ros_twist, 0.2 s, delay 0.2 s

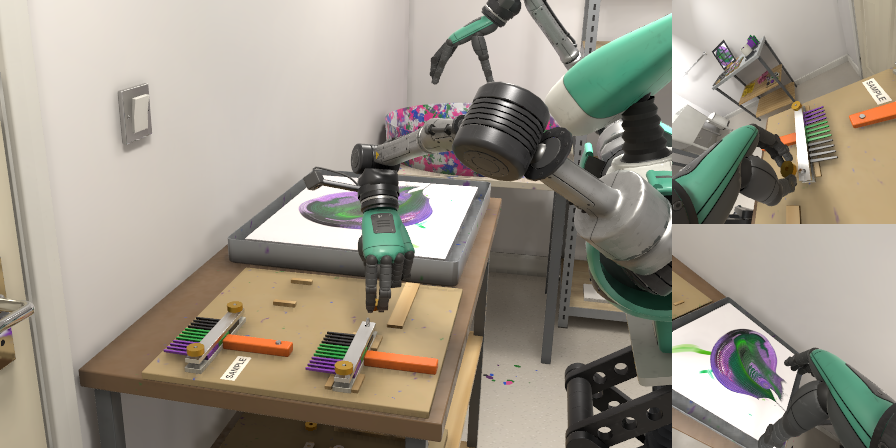R 423 -420 334, 0 0 -100, 100 0 0, 96, tips 15 -12 123, 21 106 124, 4 106 125, -13 107 122, -28 104 102. L 478 193 80, 1 0 -100, 38 -92 1, 17, tips 16 -31 124, 24 -63 125, 7 -63 126, -10 -42 56, -22 -42 51. Base. Camera 243 1273 577, 25 -91 -32, -96 -26 0

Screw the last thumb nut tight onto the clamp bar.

right_twist: {linear: {x: 0.000, y: 0.000, z: 0.000}, angular: {x: 0.00, y: 0.00, z: 0.00}}
right_gripper: {position: 0.096}
right_thumb: {thumb_x: 0.000, thumb_y: 0.000, thumb_z: 0.000}
right_index: {index_x: 0.000, index_y: 0.000, index_z: 0.000}
right_middle: {middle_x: 0.000, middle_y: 0.000, middle_z: 0.000}
right_ring: {ring_x: 0.000, ring_y: 0.000, ring_z: 0.000}
right_little: {little_x: 0.000, little_y: 0.000, little_z: 0.000}
left_twist: {linear: {x: 0.000, y: 0.000, z: 0.000}, angular: {x: 0.00, y: 0.00, z: 0.00}}
left_gripper: {position: 0.003}
left_thumb: {thumb_x: -0.004, thumb_y: 0.024, thumb_z: 0.009}
left_index: {index_x: 0.000, index_y: -0.015, index_z: 0.005}
left_middle: {middle_x: -0.003, middle_y: -0.010, middle_z: 0.002}
left_ring: {ring_x: 0.001, ring_y: -0.005, ring_z: 0.000}
left_little: {little_x: 0.000, little_y: 0.000, little_z: 0.000}
cmd_vel: {linear: {x: 0.000, y: 0.000}, angular: {z: 0.00}}
